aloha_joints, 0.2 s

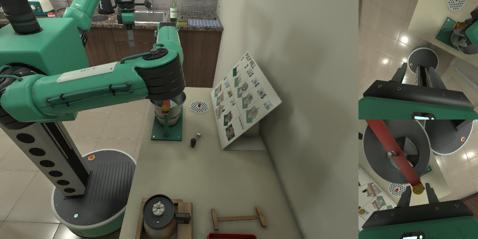R joints 103 10 -95 97 -78 86 -155, 507 69 180, 0 -1 -100, -87 49 0, 39. L joints 149 51 -116 133 -49 84 78, 349 203 312, -1 -1 -100, 11 -99 1, 60. Torso joints 584. Base. Camera 450 -674 624, 11 72 -68, 99 -13 2
[2.600, 0.888, -2.031, 2.329, -0.860, 1.460, 1.360, 0.55, 1.801, 0.170, -1.659, 1.688, -1.353, 1.502, -2.698, 0.35, 0.584, 0.000, 0.000, 0.000]

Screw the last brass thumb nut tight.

[2.600, 0.888, -2.031, 2.329, -0.860, 1.460, 1.360, 0.55, 1.809, 0.170, -1.669, 1.689, -1.345, 1.493, -2.500, 0.00, 0.584, 0.000, 0.000, 0.000]
